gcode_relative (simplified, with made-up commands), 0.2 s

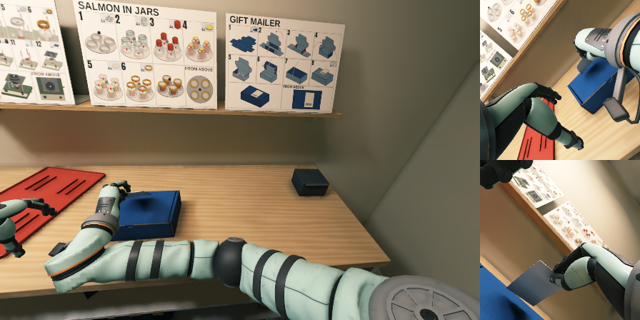R 605 37 175, 76 -33 -56, 51 -22 83, 0, tips 13 33 104, 18 41 105, 3 43 105. L 549 201 180, 16 -7 -99, -91 38 -17, 76, tips 12 5 105, 18 -83 105, 3 -84 105. Base. Head -30 27. Camera 138 -44 536, 71 -45 -54, -50 -86 6

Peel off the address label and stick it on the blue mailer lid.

T1 G91 G1 X0.1 Y-0.6 Z-13.1
T2 G91 G1 X0.0 Y0.0 Z0.0 A0.0 B0.0 C0.0 S75.3
